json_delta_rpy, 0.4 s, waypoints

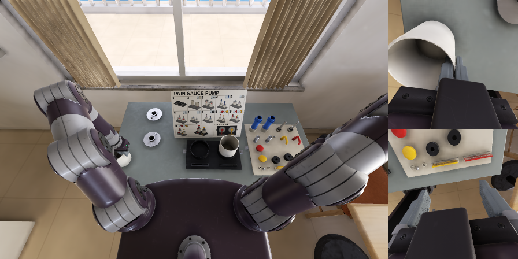R 274 -529 213, 0 0 -100, -1 -100 0, 94. L 343 376 79, -1 0 -100, 0 -100 0, 7. Base. Head 0 58. Camera 11 -1 860, 53 0 -85, 0 -100 0

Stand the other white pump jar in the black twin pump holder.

{"right": {"position": {"x": 0.1, "y": 0.2, "z": 0.1}}, "left": {"position": {"x": 0.1, "y": -1.3, "z": 19.7}, "grip": 0.00}}
